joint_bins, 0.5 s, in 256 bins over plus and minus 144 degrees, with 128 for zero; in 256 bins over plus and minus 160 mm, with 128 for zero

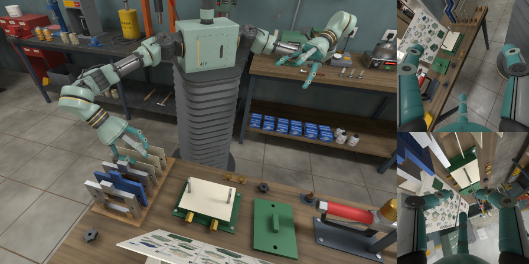R joints 64 65 -45 77 138 -102 -50, 548 -416 259, 31 56 -77, -10 82 56, 54, tips 0 -35 146, 31 17 147, -30 18 147. L joints 62 57 -22 111 -98 108 -148, 434 218 403, 14 -78 -61, -98 -18 0, 142, tips 0 82 147, 71 -41 147, -71 -41 147. Torso joints 397. Base. Camera 1038 -381 747, -72 24 -66, 32 95 0

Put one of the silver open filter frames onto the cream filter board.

137 117 125 108 113 107 97 98 128 128 128 128 128 128 128 128 128 128 128 128 128 128 128 128 255 128 128 128 128 128 128 128 128 128 128 128 128 128
